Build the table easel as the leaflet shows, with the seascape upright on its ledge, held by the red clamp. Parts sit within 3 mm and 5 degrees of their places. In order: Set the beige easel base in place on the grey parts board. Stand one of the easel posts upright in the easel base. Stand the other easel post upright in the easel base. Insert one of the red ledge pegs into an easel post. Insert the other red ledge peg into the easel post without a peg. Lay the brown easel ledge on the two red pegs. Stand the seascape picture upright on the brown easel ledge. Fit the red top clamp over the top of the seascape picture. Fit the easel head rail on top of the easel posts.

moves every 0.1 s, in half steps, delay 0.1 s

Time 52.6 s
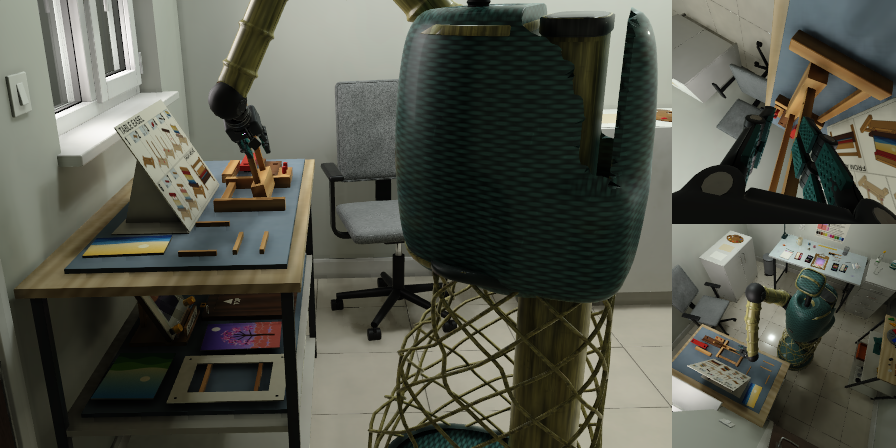C519 R455592682519568570405530496035e508448651

R588510566428502474500e585470631
R563516583426500477500e577496659
R536520594427498480500e563522669
R512522604431498485500e542548660
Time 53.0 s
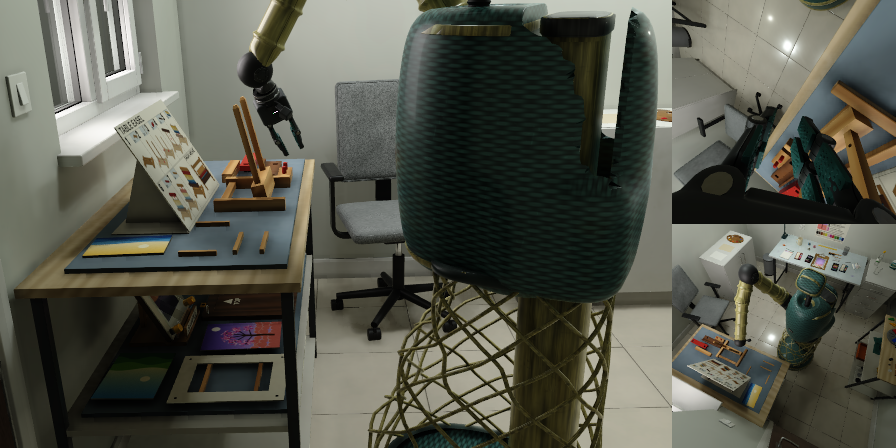C519 R472594697532591527411539477032e525446683

R493522611433498489500e521564639
R479524614437498494500e495574612
R471524613440498496500e475584592
R465522611443496498500e480602602
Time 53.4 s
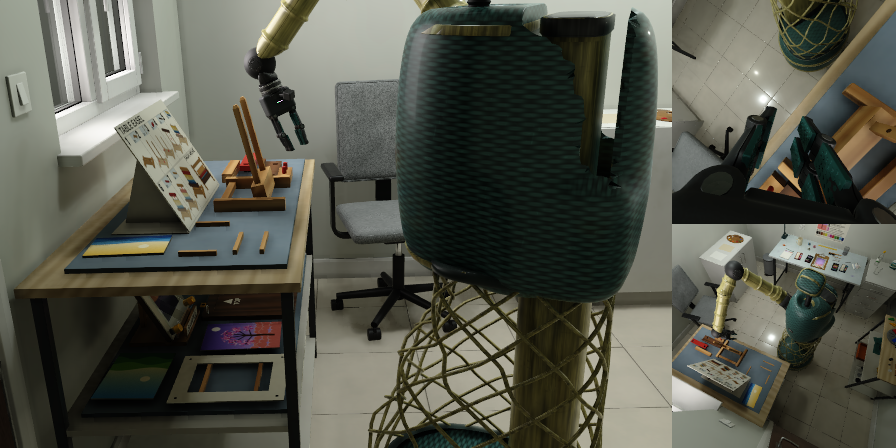C519 R470599721538591481413528458032e526462709

R466522609443496503500e497622620
R471522601445500504500e508632618
R477524585452500504500
R484532557471500504500
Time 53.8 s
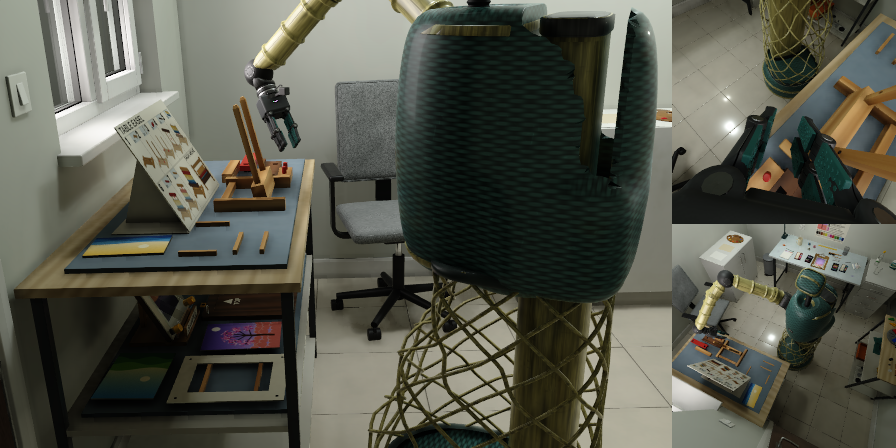C519 R464604745536576446414505450032e526489733

R490538529489500502500
R496532507
R499524497
R499512497
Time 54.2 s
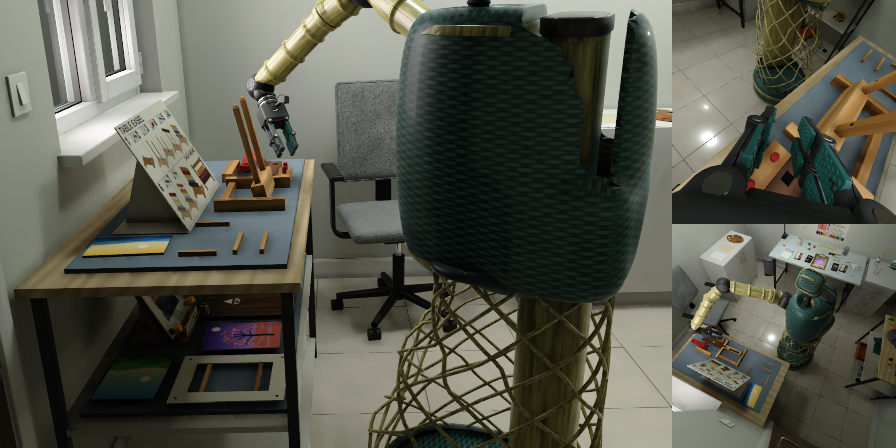C519 R462611751535571439414499450032e524498736

R499504497500500500500
R499500497
hold
hold
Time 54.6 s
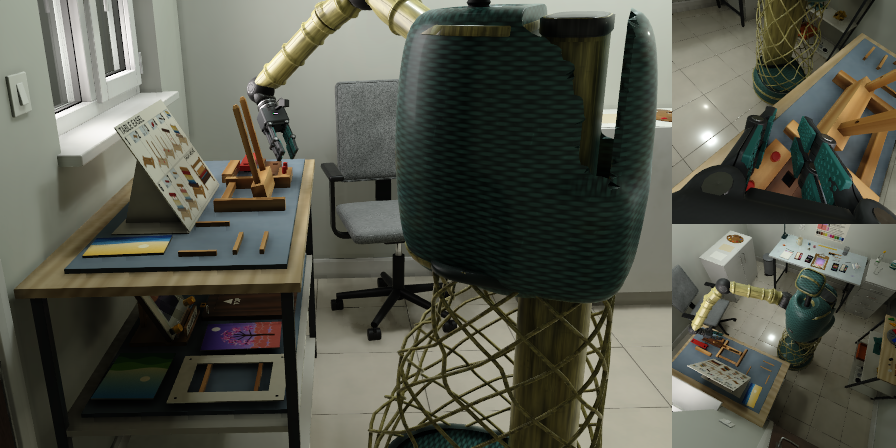C519 R462612751535571439414499450032e524499737

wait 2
R499498497
hold
R499498497
hold
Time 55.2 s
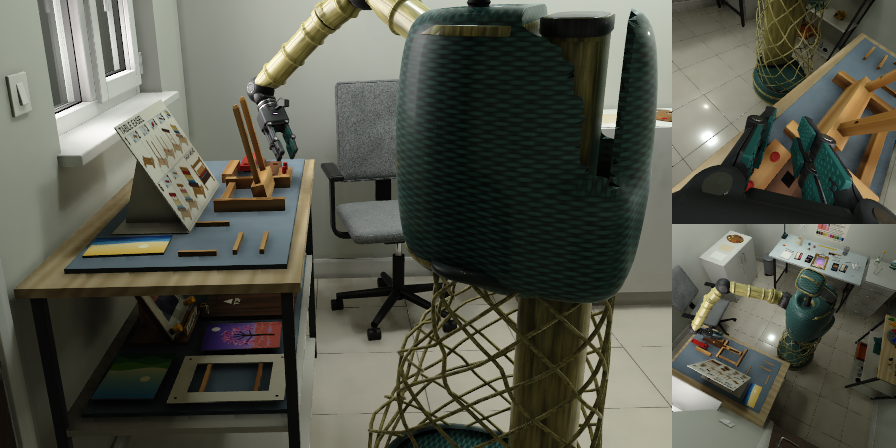C519 R462612750535571439414499450032e524498736

hold
R498512499
R498524499
R497532501
R497532501
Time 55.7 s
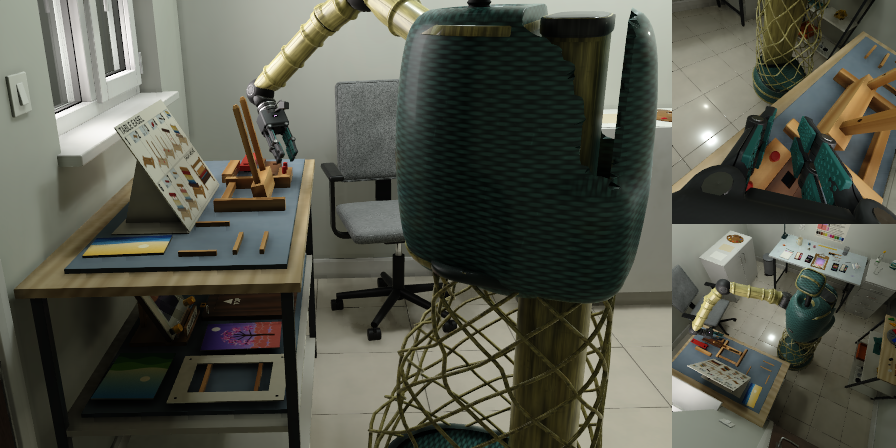C519 R462616751535571439414499450032e522501737

R500532500
R500526500
R498514499
hold
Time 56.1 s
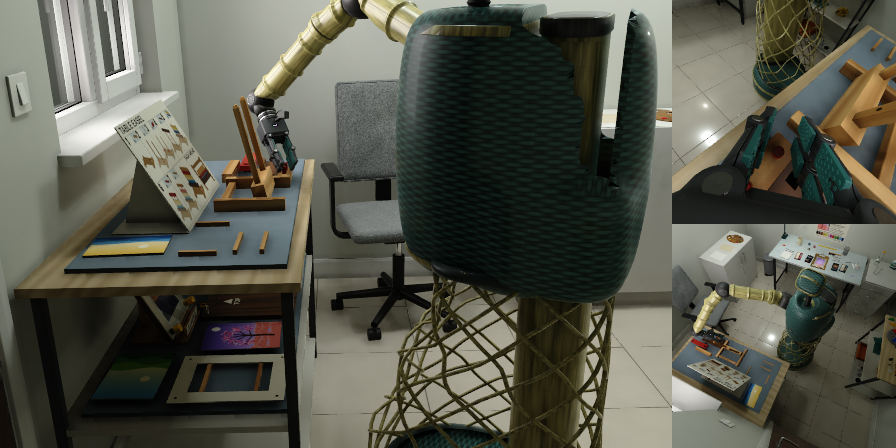C519 R462622751535571439414499450032e520505737

hold
R501498498500500500469
hold
hold
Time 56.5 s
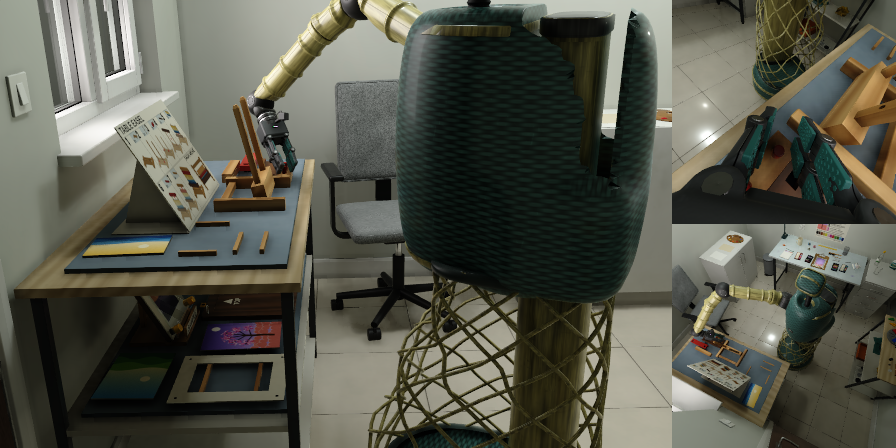C519 R461622751535571439414499450027e520505737

R500498500
hold
hold
hold
R499480497
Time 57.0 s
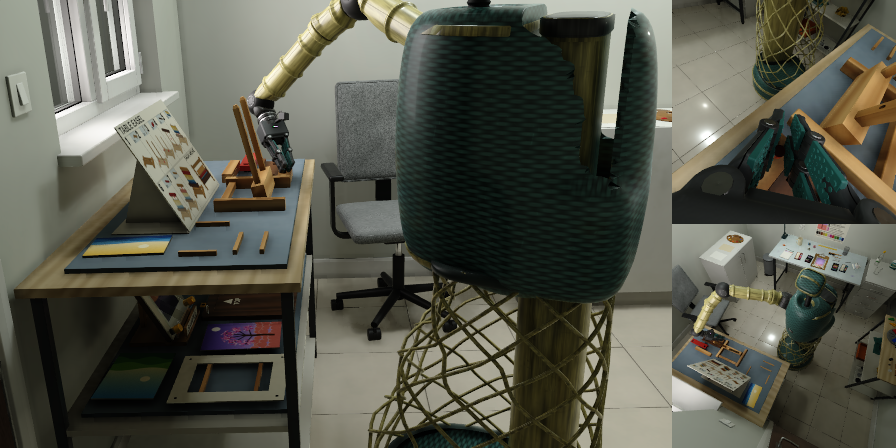C519 R461622751535571439414499450012e520505737

R499458497
R501442496
R503440492502498504500
R504460486503490524500e555448508
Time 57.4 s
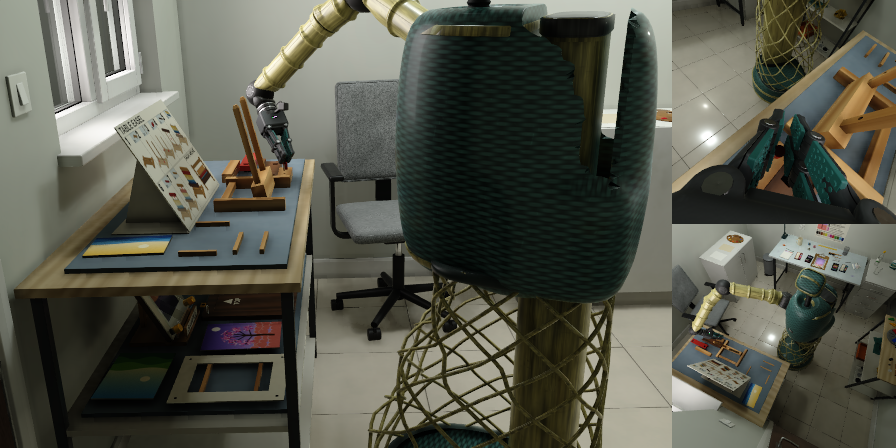C519 R462612750534572439414498449012e524497736

R507482478508484546500e588444523
R512494472512478561500
R513494466517472569500
R512494460524468569500
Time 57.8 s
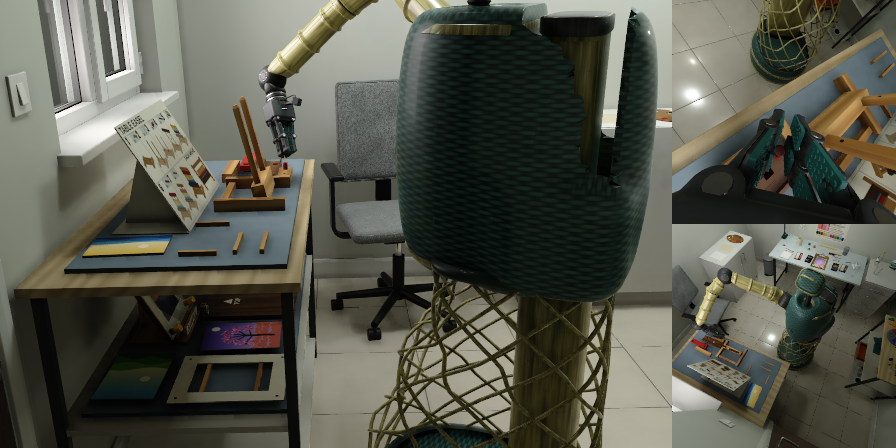C519 R464610744510586451430471434012e547485740

R512494460529466568500
R513492463533464563500e614468509
R512492464538464559500e599468499
R512494464544466556500
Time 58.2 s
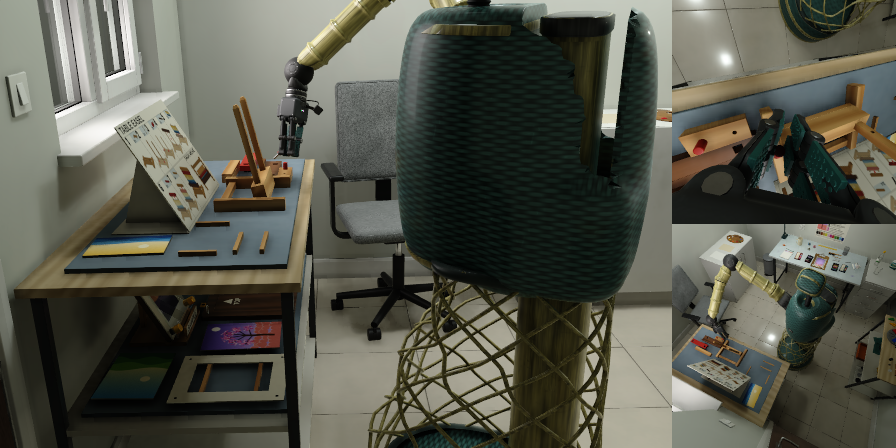C519 R466609736477593473468466412012e571477742

R510494463547468553500
R508492469541472539500
R506494477534478528500
R501500484531484523500
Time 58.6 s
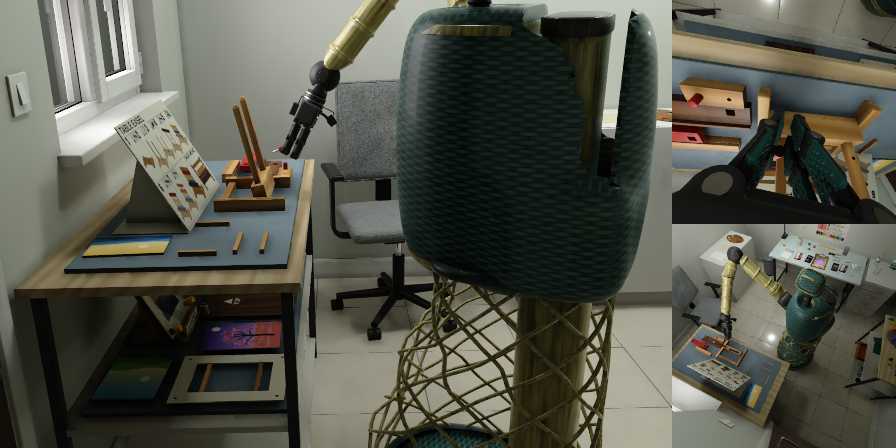C519 R468607729452587494495491401012e570463730

R492516487519490515500
R481530489508496506500
R479528498503498502500
R484514502
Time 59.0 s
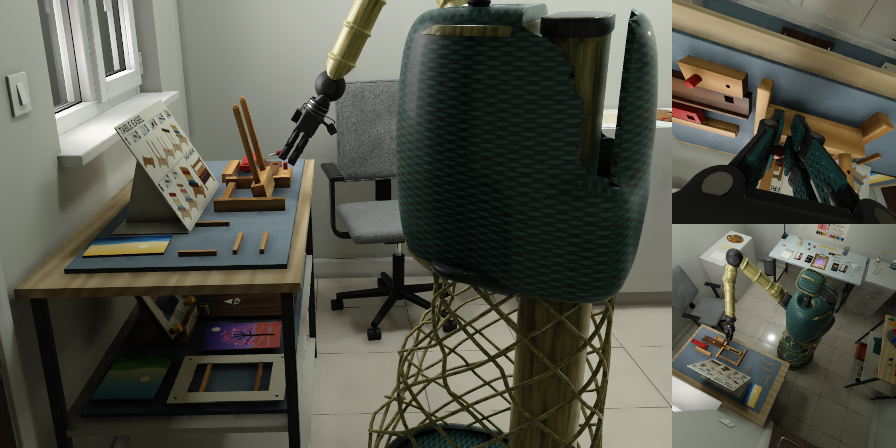C519 R465612728446584500501500400012e554458721

R489504498
R492500497
R493500500
hold
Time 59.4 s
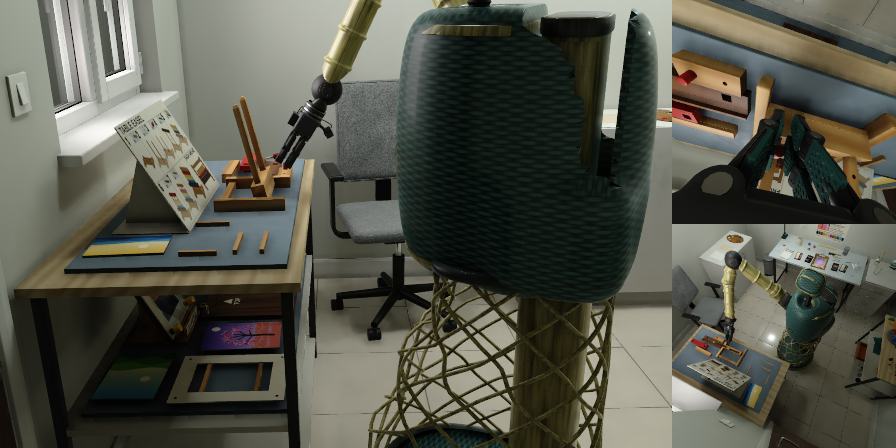C519 R463613728446584500501500400012e552459721

hold
hold
hold
hold
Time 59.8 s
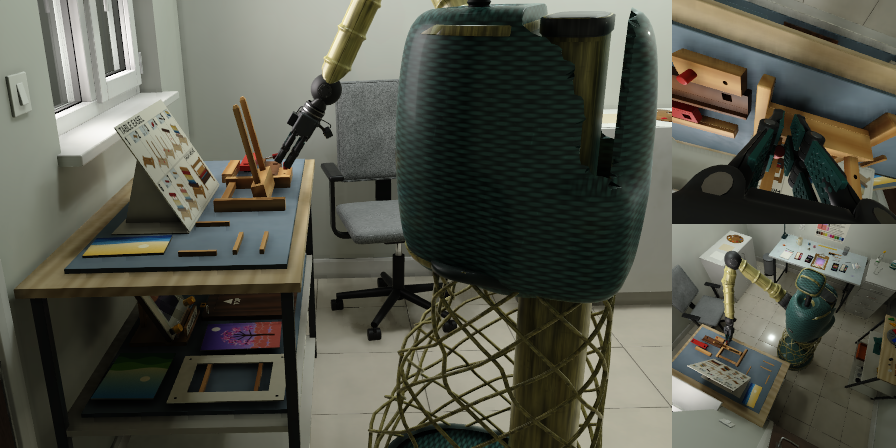C519 R463613728446584500501500400012e552459722

R498500499
R496500499499500497500
R491500499501500496500
R491500499
R491500499
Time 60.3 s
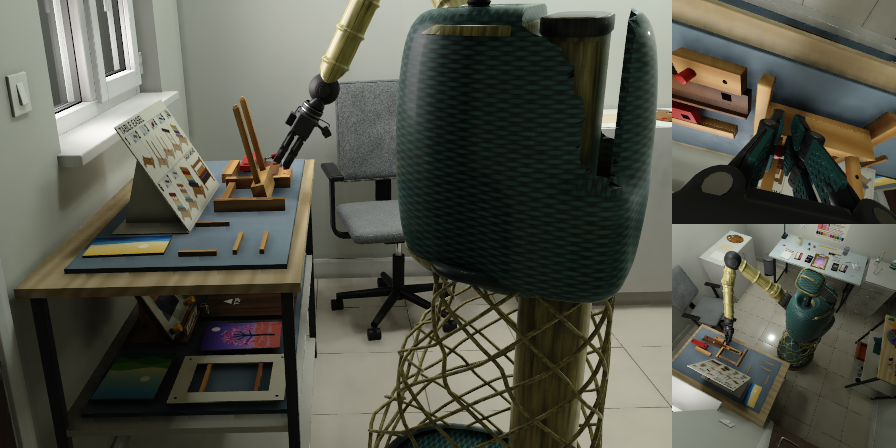C519 R462613728447585500501500400012e551459721

R491502499
R491502499
R491502499
R489502498
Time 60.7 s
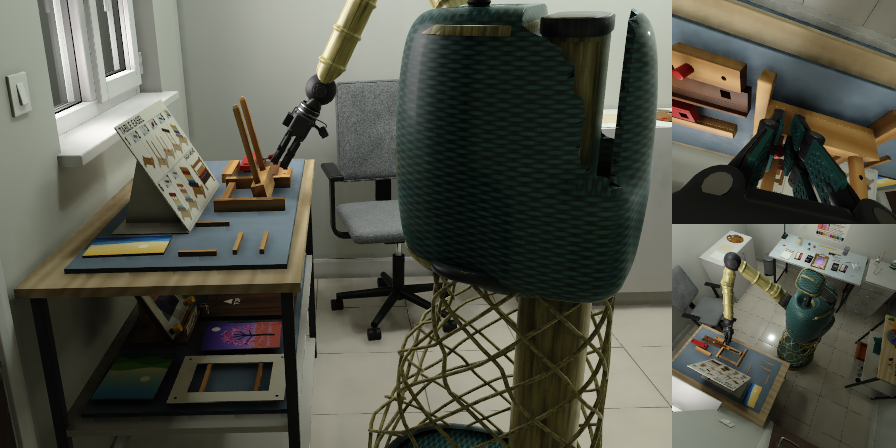C519 R460613728447585500501500400012e549460721

R489500498
R488500499
R490502501
R491502499
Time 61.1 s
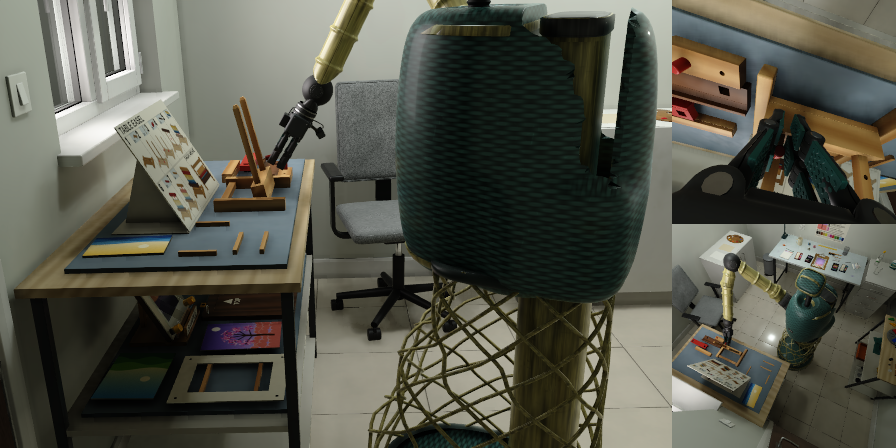C519 R457614728448585500501500400012e548461721

R491502499
R491500499
R496500499
hold
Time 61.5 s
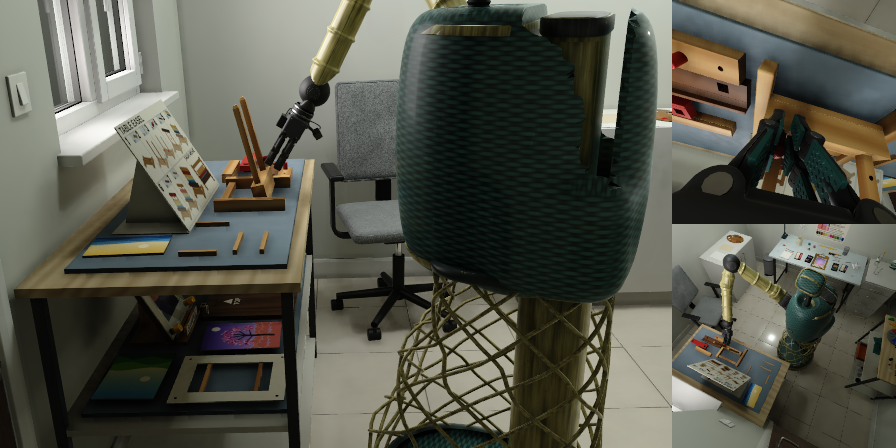C519 R456614728448585500501500400012e546461721

hold
R498500499498500499516
hold
hold
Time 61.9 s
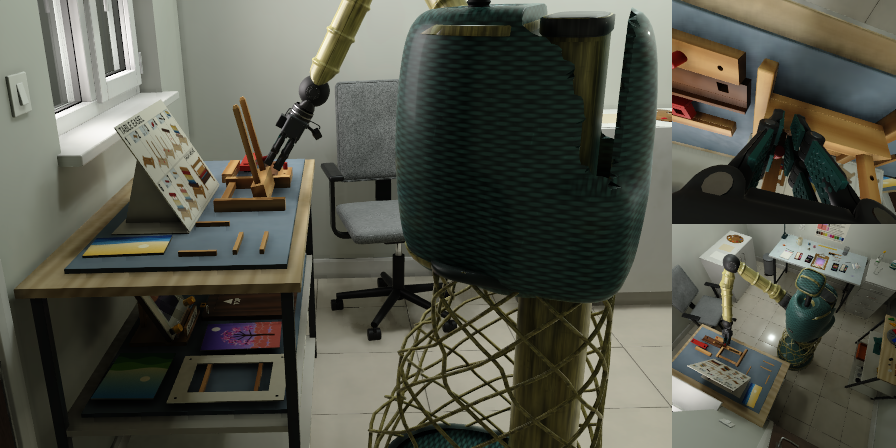C519 R456614728448585499501500400017e547462722

hold
R507488497
R517472499
R524460504501500498500
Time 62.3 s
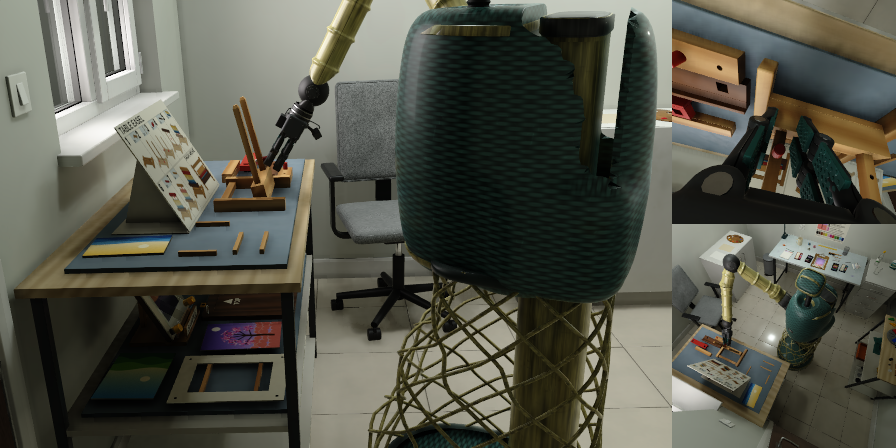C519 R456613728448585499501500400028e551460722

R528456509501500491500
R522466524501502477500
R511486545503502456500e489498495
R503500560501500441500e426498470
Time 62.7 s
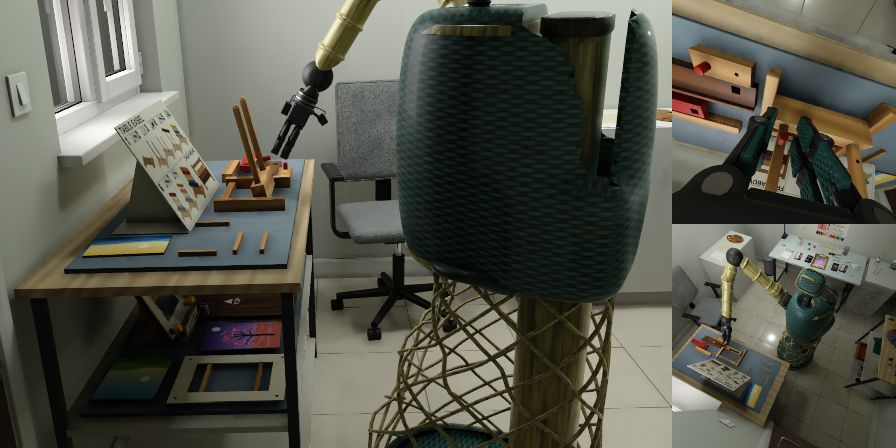C519 R462605732458591500500501400028e557458722

R497502565501500431500e379504448
R498500568502500425500e359526449
R500500572502500422500e351552461
R501500578503500420500e346578467
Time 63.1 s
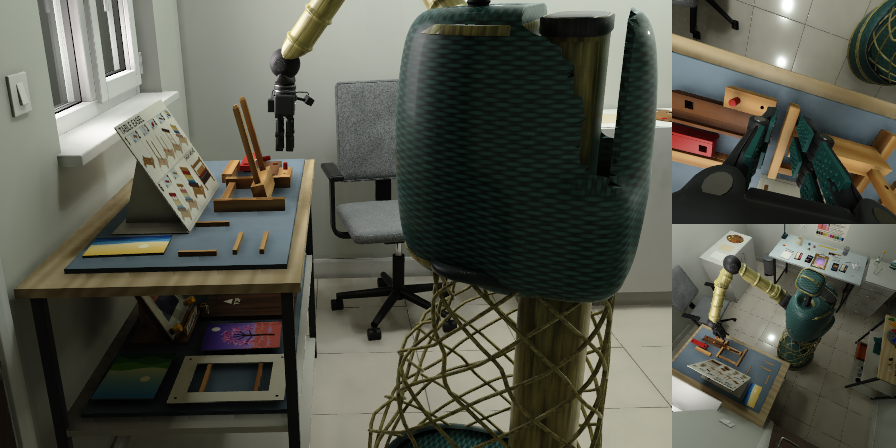C519 R463605747509600500500500400028e530463714

R498500575502500422500
R498500568502500425500e367616483
R498510554504500440500e398612497
R500528536504498462500e433590503
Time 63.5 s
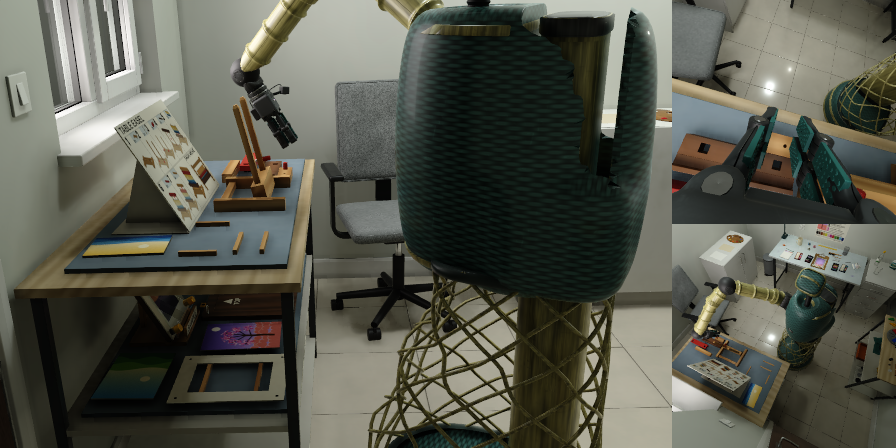C519 R463605762560580499500499400028e504485711

R502534518502498479500
R501530506501500491500
R500520500
R501510498
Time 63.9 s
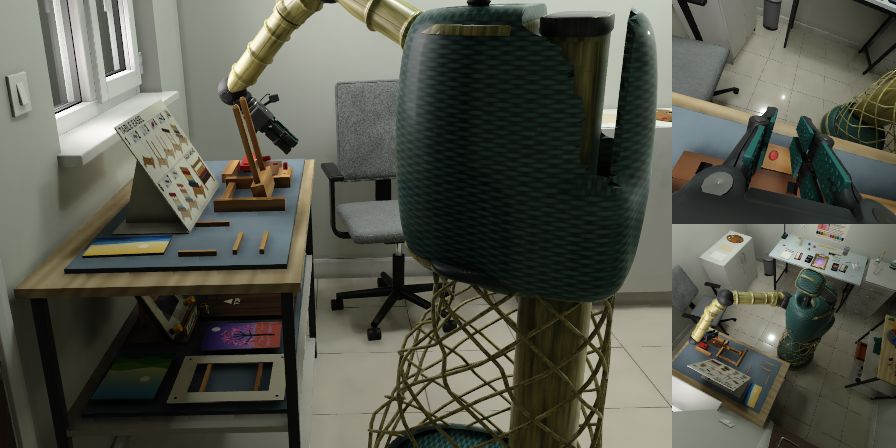C519 R463611766570571500500499400028e498494712

hold
hold
R499500497
R501512498
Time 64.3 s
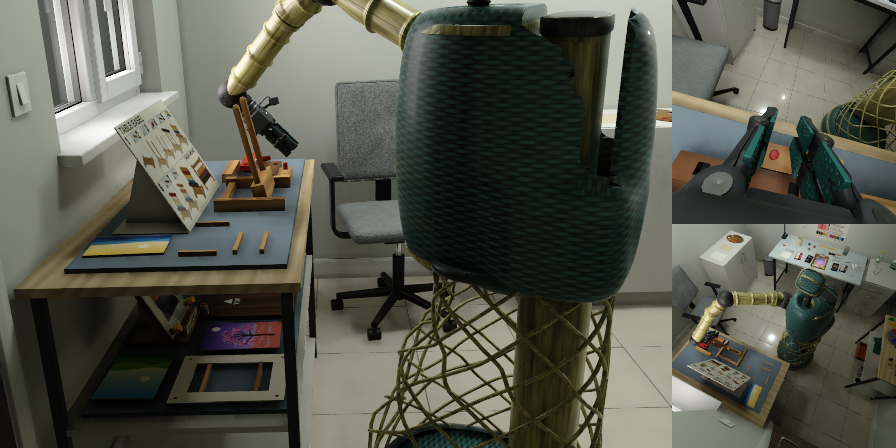C519 R463612766570571500500500400028e498494712

R500526500
R500534500
R500536500500498500500
R500532500
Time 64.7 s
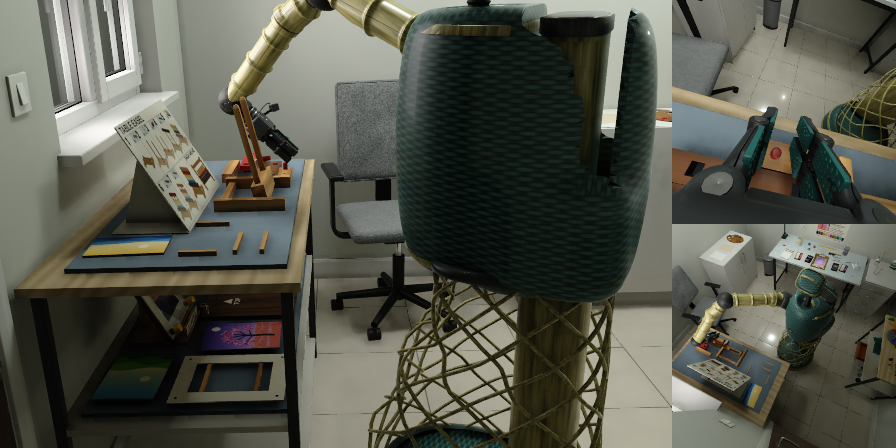C519 R463619766570571500501500400028e496499713

R500526500
R500516500502500501500
hold
hold
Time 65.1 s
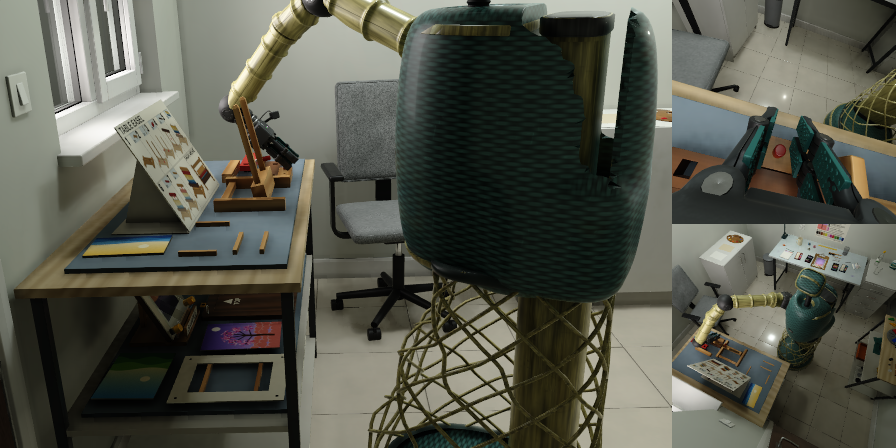C519 R463623766570571501501500400028e495501713

R501500498500500500472
hold
hold
hold
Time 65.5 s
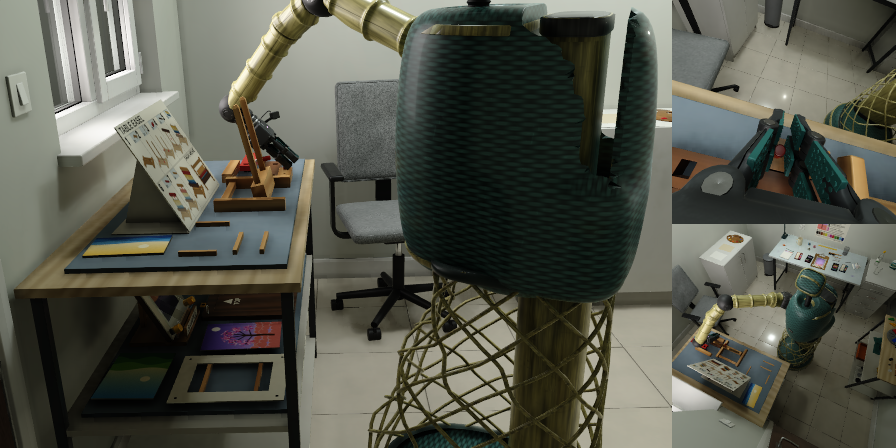C519 R463623766570571501501500400012e495501713

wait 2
R500480500
R500460500
R500446493
R503442485501500503500
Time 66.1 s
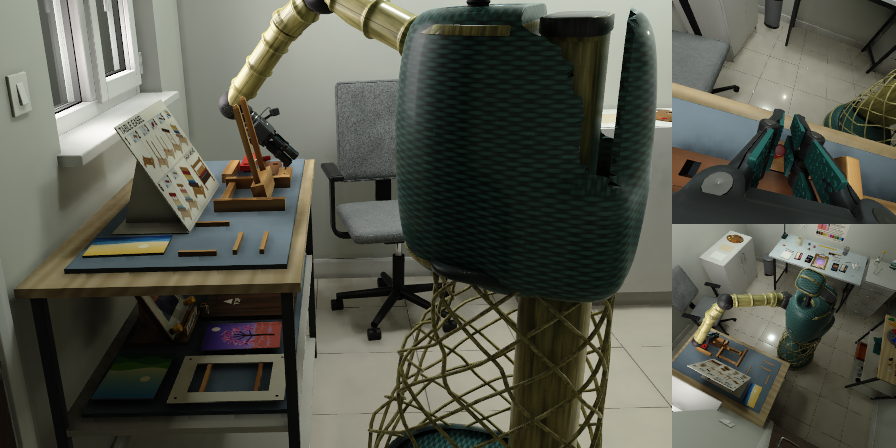C519 R463618766570571501501500400012e497496712

R507458461501500517500e545424494
R513476434500500536500
R519484410497500551500
R519486392497500558500
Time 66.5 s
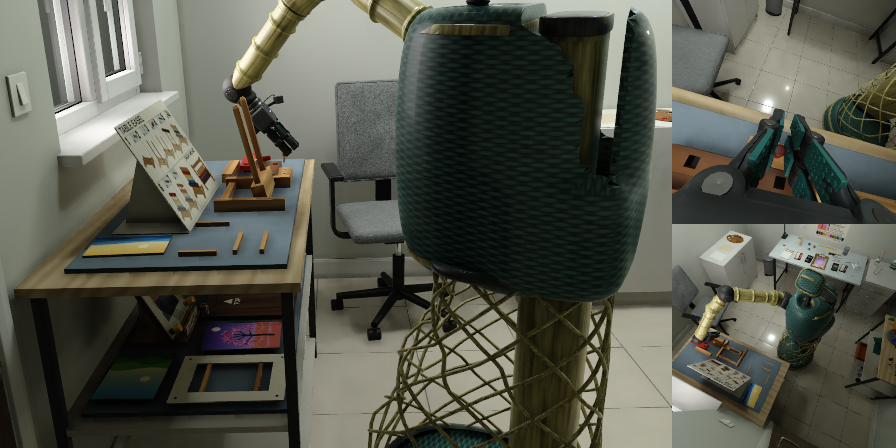C519 R465611756556583502502501400012e511476710

R520488384497502563500
R521488379496502564500
R521488379496500564500
R518490380496500564500
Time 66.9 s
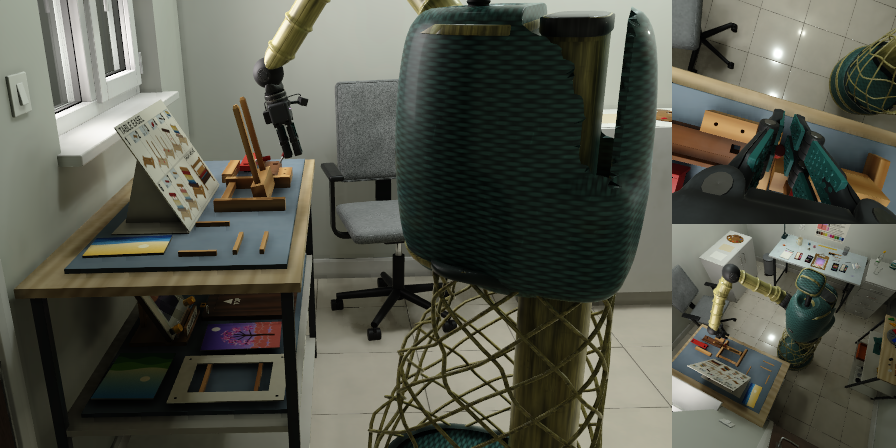C519 R469608730512599502501501400012e535454706

R511492387496500560500e578452484
R503496394497500555500
R497500400496500553500
R492502403496500550500
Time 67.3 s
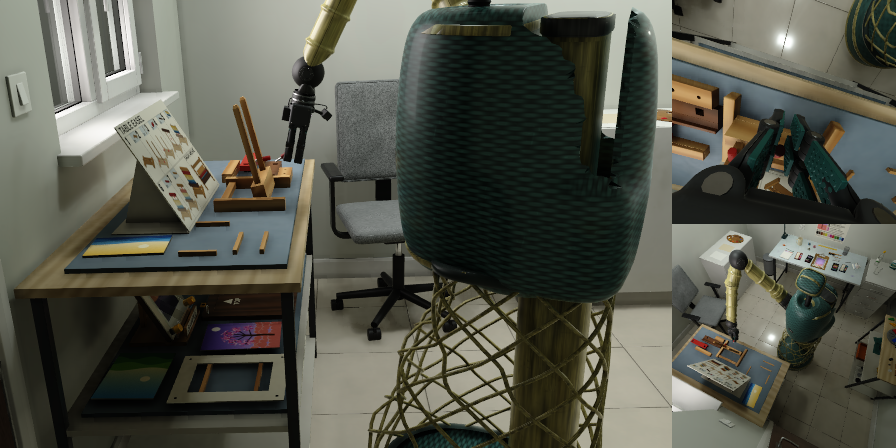C519 R470607706469595501500501400012e542444697

R485506418497500544500
R479522455499498526500
R474536485
R477528499
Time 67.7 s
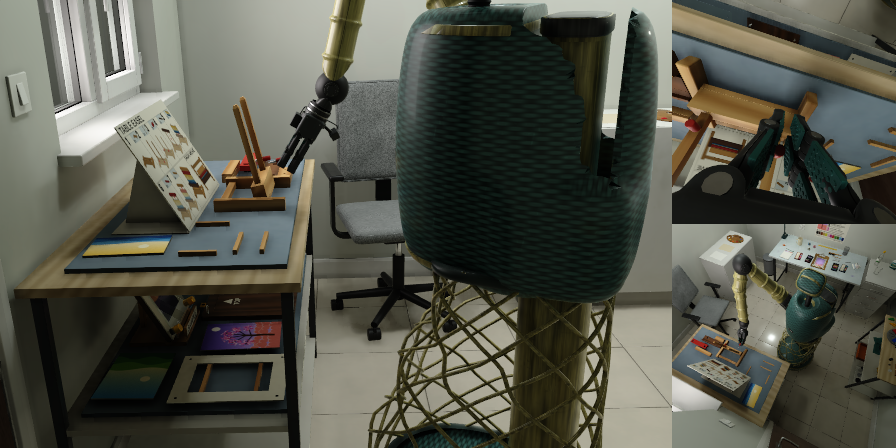C519 R467610692446584500501500400012e529446689

R484512502
R491502499
R493502500
R494502501
